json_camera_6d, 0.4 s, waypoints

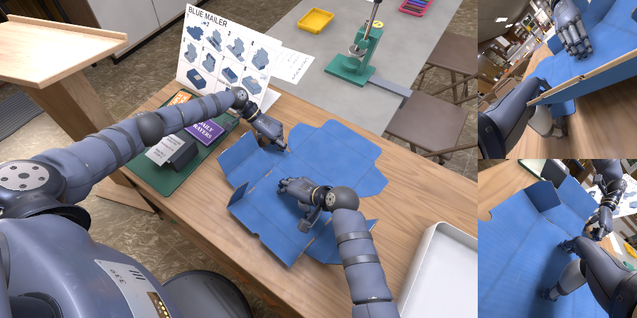R 170 139 823, 4 51 86, -64 -65 42, 96, tips 16 -8 122, 21 106 124, 4 109 124, -13 107 121, -28 104 102. L 119 -36 946, 24 61 75, -82 -29 50, 27, tips 16 -17 107, 16 -75 107, 6 -43 74, -10 -40 66, -22 -39 60. Base. Camera 794, -4 -53 -85
{"right": {"position": [0.170, 0.139, 0.823], "rotation": [-0.770, 0.563, -0.299, -0.636, -0.649, 0.418], "gripper": 0.096, "thumb": [0.016, -0.008, 0.122], "index": [0.021, 0.106, 0.124], "middle": [0.004, 0.109, 0.124], "ring": [-0.013, 0.107, 0.121], "little": [-0.028, 0.104, 0.102]}, "left": {"position": [0.119, -0.036, 0.946], "rotation": [-0.526, 0.734, -0.430, -0.817, -0.295, 0.496], "gripper": 0.027, "thumb": [0.016, -0.017, 0.107], "index": [0.016, -0.075, 0.107], "middle": [0.006, -0.043, 0.074], "ring": [-0.010, -0.040, 0.066], "little": [-0.022, -0.039, 0.060]}, "base": [0.000, 0.000, 0.000]}

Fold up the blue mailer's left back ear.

{"right": {"position": [0.171, 0.146, 0.829], "rotation": [-0.769, 0.561, -0.307, -0.638, -0.639, 0.430], "gripper": 0.096, "thumb": [0.016, -0.008, 0.122], "index": [0.021, 0.105, 0.124], "middle": [0.004, 0.109, 0.125], "ring": [-0.013, 0.107, 0.121], "little": [-0.029, 0.105, 0.102]}, "left": {"position": [0.121, -0.045, 0.927], "rotation": [-0.525, 0.735, -0.429, -0.732, -0.133, 0.668], "gripper": 0.025, "thumb": [0.016, -0.019, 0.107], "index": [0.016, -0.075, 0.107], "middle": [0.007, -0.043, 0.074], "ring": [-0.010, -0.040, 0.067], "little": [-0.021, -0.039, 0.060]}, "base": [0.000, 0.000, 0.000]}
